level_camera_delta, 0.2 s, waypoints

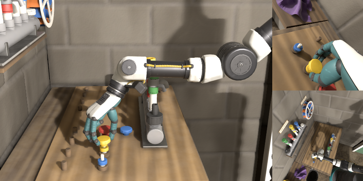R -100 481 935, 2 100 0, -85 2 -52, 34, tips 15 21 124, 24 69 125, 6 70 125, -10 43 56, -22 42 51. Base. Camera 552, 0 33 94, 100 0 0

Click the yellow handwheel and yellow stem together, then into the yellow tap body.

R503471508500498499485t502524493i498489498m500487496r500500500l501500501 B500500500
